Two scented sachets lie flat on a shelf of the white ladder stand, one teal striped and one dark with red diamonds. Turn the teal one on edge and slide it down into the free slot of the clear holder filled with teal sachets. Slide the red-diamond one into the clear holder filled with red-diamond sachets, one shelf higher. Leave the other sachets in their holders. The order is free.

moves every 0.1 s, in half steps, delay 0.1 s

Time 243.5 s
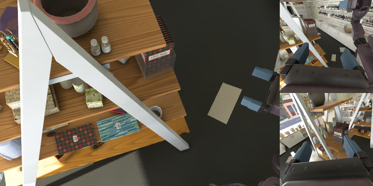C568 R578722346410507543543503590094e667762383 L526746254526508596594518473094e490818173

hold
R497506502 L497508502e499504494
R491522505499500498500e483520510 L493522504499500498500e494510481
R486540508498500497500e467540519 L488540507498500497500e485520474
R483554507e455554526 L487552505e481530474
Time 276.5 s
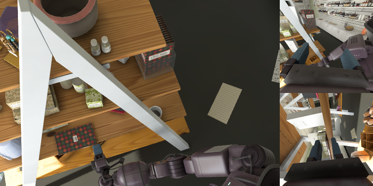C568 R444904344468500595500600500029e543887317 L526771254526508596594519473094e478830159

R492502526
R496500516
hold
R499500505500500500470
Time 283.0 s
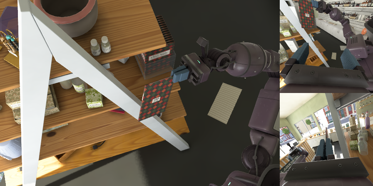C568 R527742364413481454451519585003e640795398 L526771254527508596594519472094e478830159

R566460571528510489500e533486481
R568464572526512490500e528492484
R563474570523512492500e526492485
R556480562520510491500
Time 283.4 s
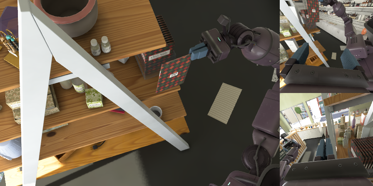C568 R541734380409497459459505591003e648792393 L526771254526508596594519473094e478830159

R543486547515508494500
R527494531510506497500
R512500516
R503500505502502499500
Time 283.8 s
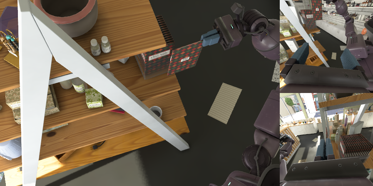C568 R548732389407504464464497593003e652791391 L526771254526508596594519473094e478830159

hold
hold
R487480505499500505500
R471462514497500511500
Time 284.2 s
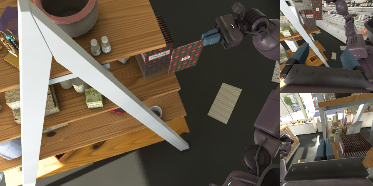C568 R549731389407504464464497593003e652791391 L526771254526508596594519473094e478830159

R458458531495500515500
R454464545493502516500
R461480545494502513500
R471494535496500509500
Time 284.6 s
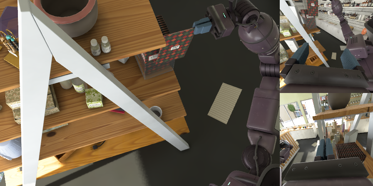C568 R540723397407494465465497594003e634797400 L526771254526508596594519473094e478830159

R479502524499500507500
R478508517499500505500
R482512513
R488514507499500503500
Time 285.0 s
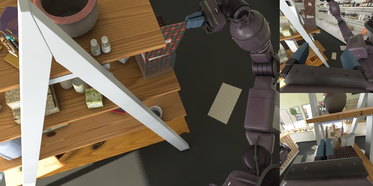C568 R535724401407489465465497594003e627799402 L526771254526508596594519473094e478830159

R497514502
R501518502
R508518502e541488488
R510516501
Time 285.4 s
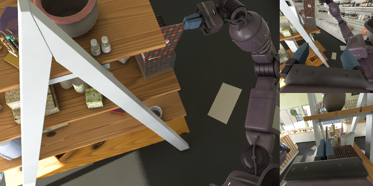C568 R534728402407488465465497594003e630800402 L526771254526508596594519473094e478830159

R505514497502500496500
R494520497502500492500
R485526497502500487500
R485524495505500488500
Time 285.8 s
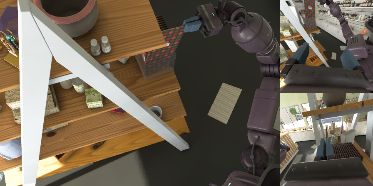C568 R534732402407491465465497594003e635798400 L526771254526508596594519473094e479830159

R486524492506500490500
R486530492506502490500
R485542490507502492500
R487552489508500493500
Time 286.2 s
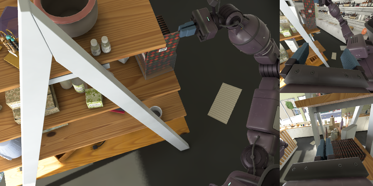C568 R531738400406499465466496594003e634798400 L526771254526508596594519473094e479830159

R490554490508500493500
R491552492506500494500
R493544495
R496534500502500499500
